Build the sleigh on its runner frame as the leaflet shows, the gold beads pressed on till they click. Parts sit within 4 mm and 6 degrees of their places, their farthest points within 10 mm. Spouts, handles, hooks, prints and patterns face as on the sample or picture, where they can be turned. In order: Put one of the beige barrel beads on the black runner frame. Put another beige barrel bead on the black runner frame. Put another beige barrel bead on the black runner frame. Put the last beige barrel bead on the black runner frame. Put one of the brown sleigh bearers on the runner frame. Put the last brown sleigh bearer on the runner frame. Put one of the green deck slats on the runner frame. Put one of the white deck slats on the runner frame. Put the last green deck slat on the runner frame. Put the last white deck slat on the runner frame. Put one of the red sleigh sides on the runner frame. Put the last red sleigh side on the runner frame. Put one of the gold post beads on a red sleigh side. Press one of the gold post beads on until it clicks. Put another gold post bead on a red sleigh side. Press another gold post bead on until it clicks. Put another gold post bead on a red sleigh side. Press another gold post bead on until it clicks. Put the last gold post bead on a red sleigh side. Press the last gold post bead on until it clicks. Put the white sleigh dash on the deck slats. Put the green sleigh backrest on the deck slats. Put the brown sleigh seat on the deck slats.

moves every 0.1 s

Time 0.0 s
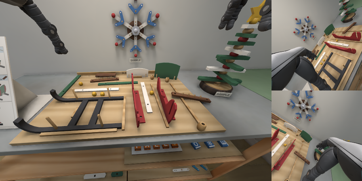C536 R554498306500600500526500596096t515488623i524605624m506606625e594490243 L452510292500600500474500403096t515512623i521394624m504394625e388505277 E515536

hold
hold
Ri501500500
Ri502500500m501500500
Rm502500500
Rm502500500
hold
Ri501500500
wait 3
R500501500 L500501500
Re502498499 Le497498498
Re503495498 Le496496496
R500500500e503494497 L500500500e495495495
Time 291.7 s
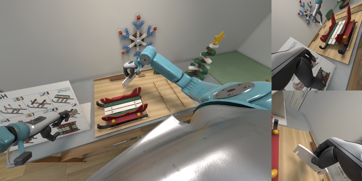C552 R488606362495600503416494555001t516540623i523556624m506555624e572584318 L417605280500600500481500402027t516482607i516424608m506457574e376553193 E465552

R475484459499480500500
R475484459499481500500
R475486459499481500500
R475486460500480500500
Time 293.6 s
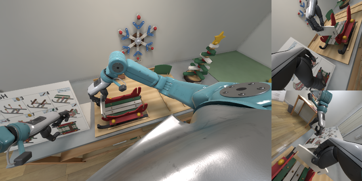C552 R456597311495600499404494474001t516540623i523556624m506555624e543586321 L417605280500600500481500402027t516482607i516424608m506457574e376553193 E465552

R500500500500499500500
R499501500499497501500
R499502500499496501500
R499504500
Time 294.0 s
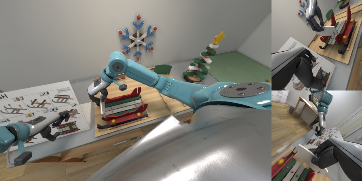C552 R456597311494600498405493471001t516540623i523556624m506555624e543586321 L417605280500600500481500402027t516482607i516424608m506457574e376553193 E465552

R500505500
R500506500
R500505500
R500505500
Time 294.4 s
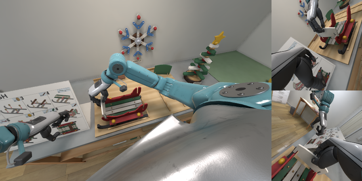C552 R456599311494600497405493470001t516540623i523556624m506555624e544587321 L417605280500600500481500402027t516482607i516424608m506457574e376553193 E465552

R500505500
R500505500
R500505500
R500505500
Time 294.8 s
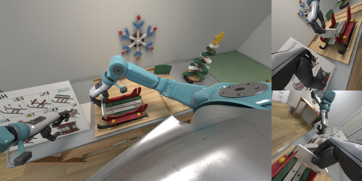C552 R456601311494600498405493470001t516540623i523556624m506555624e544587320 L417605280500600500481500402027t516482607i516424608m506457574e376553193 E465552

R500506500t501514494
R500506500
R500504500
hold
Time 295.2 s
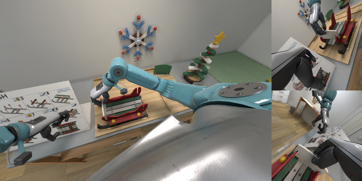C552 R456604311494600497405493470001t516540623i523556624m506555624e545588319 L417605280500600500481500402027t516482607i516424608m506457574e376553193 E465552

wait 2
R500500500
R501501499501500501500
R501503499
R500505499
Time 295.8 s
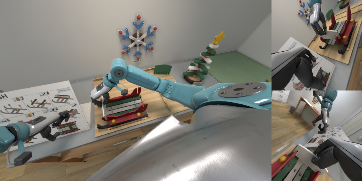C552 R456604310493600498405493470001t516540623i523556625m506555624e546589319 L417605280500600500481500402027t516482607i516424608m506457574e376553193 E465552

R500506500
R500505500
R500505500
R500506500e500505496
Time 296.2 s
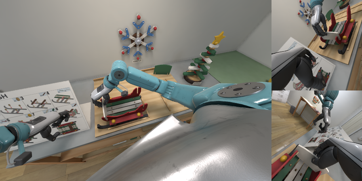C552 R456606310493600498405492470001t516540623i523556624m506555624e546589318 L417605280500600500481500402027t516482607i516424608m506457574e376553193 E465552

R500507500
R500499500e500498502
hold
hold
